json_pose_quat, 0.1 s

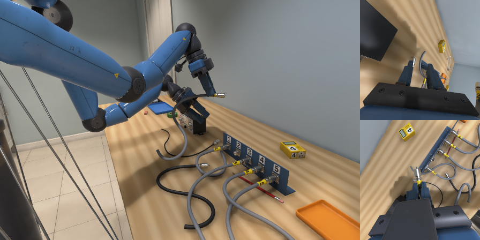R 581 168 1082, 34 -20 -92, -52 -86 -1, 10. L 573 252 956, 65 -38 -66, 38 -58 72, 36. Base. Camera 351 -590 1262, 13 93 -34, 99 -16 -5
{"right": {"position": [0.581, 0.168, 1.082], "rotation": [0.049, 0.943, -0.265, 0.196], "gripper": 0.010}, "left": {"position": [0.573, 0.252, 0.956], "rotation": [0.322, 0.850, 0.324, 0.262], "gripper": 0.036}, "base": [0.000, 0.000, 0.000]}

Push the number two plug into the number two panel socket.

{"right": {"position": [0.599, 0.134, 1.096], "rotation": [0.061, 0.964, -0.140, 0.217], "gripper": 0.000}, "left": {"position": [0.573, 0.198, 0.951], "rotation": [0.336, 0.867, 0.275, 0.243]}}
